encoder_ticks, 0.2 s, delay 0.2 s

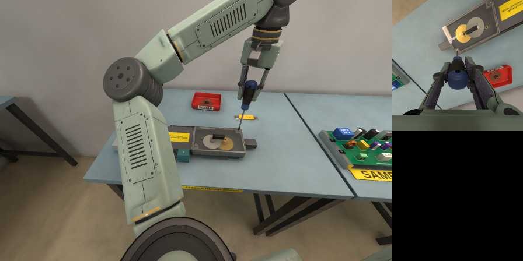R joints -9 113 63 89 65 114 136, 574 -304 218, 0 0 -100, 74 67 0, 31. Torso joints 586. Base. Head -17 45. Camera 234 -24 458, 68 -21 -71, -29 -96 0
1947,3336,2770,3065,2783,3349,3599,31,586,0,0,2048,1855,2560

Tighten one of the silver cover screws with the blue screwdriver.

1908,3411,2833,3069,2715,3280,3052,0,586,0,0,2048,1855,2560
